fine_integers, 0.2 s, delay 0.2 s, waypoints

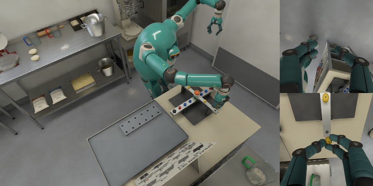R 611 -334 170, 2 5 -100, 40 91 5, 1, tips 0 -9 144, 12 15 147, -12 3 144. L 340 369 221, 1 0 -100, 99 -14 1, 40, tips 0 29 146, 12 -29 146, -12 -28 146. Base. Camera 627 -1078 1099, -42 49 -76, 83 55 -10
61091,-33433,17029,6491,30643,834,70,0,-900,14388,1152,1478,14661,-1151,282,14423,33996,36874,22091,23676,20543,60,4012,0,2886,14599,1151,-2853,14646,-1152,-2820,14616,0,0,0

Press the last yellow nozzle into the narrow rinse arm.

61156,-33362,14633,6522,30614,701,0,0,-488,14230,1152,321,14234,-1152,956,14705,34097,36858,22059,23691,20545,113,4035,0,2895,14596,1152,-2901,14667,-1151,-2874,14690,5,-2,1
